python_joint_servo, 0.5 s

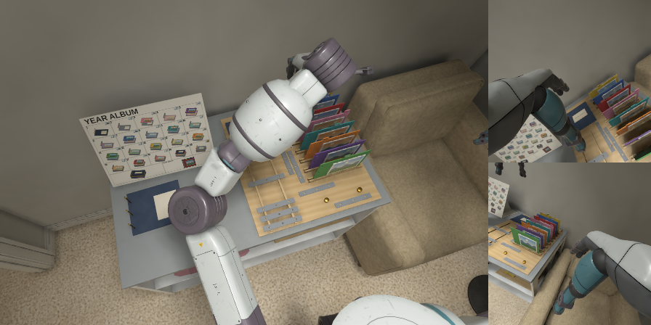R joints 43 80 44 105 103 -100 14, 531 -563 322, -2 28 -96, 99 16 3, 119, tips 21 -14 152, 30 130 154, 6 130 155. L joints 143 15 -61 79 63 -107 55, 829 -48 410, 0 0 -100, -100 0 0, 119, tips 21 14 152, 30 -130 154, 6 -130 154. Torso joints 239. Base. Camera 320 239 1080, 43 -9 -90, -22 -98 0
right.servo_j([0.757, 1.388, 0.768, 1.833, 1.796, -1.737, 0.242])
right.gripper.move(0.119)
right.move_thumb(0.021, -0.014, 0.152)
right.move_index(0.030, 0.130, 0.154)
right.move_middle(0.006, 0.130, 0.155)
left.servo_j([2.487, 0.257, -1.064, 1.378, 1.100, -1.859, 0.953])
left.gripper.move(0.119)
left.move_thumb(0.021, 0.014, 0.152)
left.move_index(0.030, -0.130, 0.154)
left.move_middle(0.006, -0.130, 0.154)
torso.move(0.239)
base.move(0.000, 0.000, 0.000)

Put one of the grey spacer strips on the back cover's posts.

right.servo_j([0.984, 1.386, 0.461, 1.799, 1.859, -1.633, 0.268])
